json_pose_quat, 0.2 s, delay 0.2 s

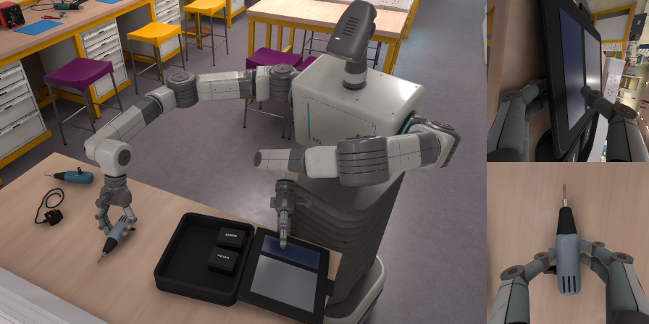R 747 -339 856, 30 17 -94, 48 -88 0, 32, tips 0 -25 145, 12 24 147, -12 24 146. L 447 48 853, 64 51 -58, 49 30 82, 38, tips 0 28 146, 12 -27 147, -12 -27 147. Camera 1038 435 1709, -57 -53 -63, -68 73 1
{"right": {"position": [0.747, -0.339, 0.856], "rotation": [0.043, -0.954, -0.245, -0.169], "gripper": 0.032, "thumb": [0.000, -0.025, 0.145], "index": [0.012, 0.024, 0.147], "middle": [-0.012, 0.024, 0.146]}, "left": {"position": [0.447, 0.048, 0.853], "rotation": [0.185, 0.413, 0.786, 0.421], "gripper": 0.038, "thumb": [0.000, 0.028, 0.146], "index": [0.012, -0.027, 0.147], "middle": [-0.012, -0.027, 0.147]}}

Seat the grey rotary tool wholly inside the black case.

{"right": {"position": [0.731, -0.312, 0.924], "rotation": [0.044, -0.954, -0.245, -0.170], "gripper": 0.017, "thumb": [0.000, -0.004, 0.137], "index": [0.012, 0.007, 0.141], "middle": [-0.012, 0.009, 0.141]}, "left": {"position": [0.447, 0.049, 0.852], "rotation": [0.186, 0.413, 0.785, 0.423], "gripper": 0.041, "index": [0.012, -0.028, 0.147], "middle": [-0.012, -0.032, 0.147]}}
